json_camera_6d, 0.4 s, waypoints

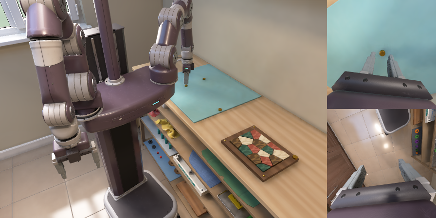R -264 188 717, 3 80 61, 92 -26 30, 94. L 146 -187 1448, 2 80 59, 10 -59 80, 36. Base. Camera 1645, -2 -80 -60
{"right": {"position": [-0.264, 0.188, 0.717], "rotation": [-0.391, -0.549, 0.739, 0.920, -0.258, 0.296], "gripper": 0.094}, "left": {"position": [0.146, -0.187, 1.448], "rotation": [-0.994, -0.041, 0.097, 0.102, -0.593, 0.799], "gripper": 0.036}, "base": [0.000, 0.000, 0.000]}

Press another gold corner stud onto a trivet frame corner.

{"right": {"position": [-0.264, 0.189, 0.717], "rotation": [-0.391, -0.550, 0.738, 0.920, -0.257, 0.296], "gripper": 0.094}, "left": {"position": [0.144, -0.184, 1.456], "rotation": [-0.995, -0.045, 0.093, 0.101, -0.602, 0.792], "gripper": 0.036}, "base": [0.000, 0.000, 0.000]}
